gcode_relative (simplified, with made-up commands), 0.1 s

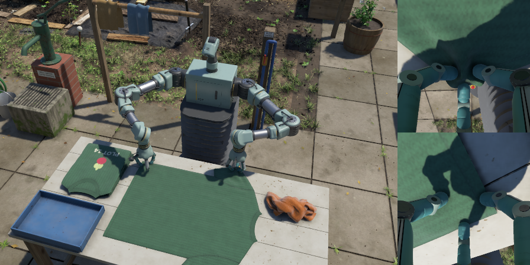R 549 -229 16, 1 0 -100, -86 -51 0, 50, tips 0 -32 147, 28 17 146, -28 17 147. L 432 255 13, 0 0 -100, 46 -89 0, 22, tips 0 22 143, 15 -9 142, -15 -9 142. Base. Camera 1781 409 1523, -71 -19 -68, -27 96 1

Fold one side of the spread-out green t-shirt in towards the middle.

T1 G91 G1 X0.0 Y0.0 Z0.0 A0.0 B0.0 C0.0 S49.7
T1 M100 (index) 1.3 0.0 0.5
T2 G91 G1 X5.7 Y-0.8 Z-0.4 A0.0 B0.0 C0.0 S27.4
T2 M100 (thumb) 0.0 1.1 0.6
T2 M100 (index) 1.1 -0.8 1.1
T2 M100 (middle) -1.0 -0.8 1.4
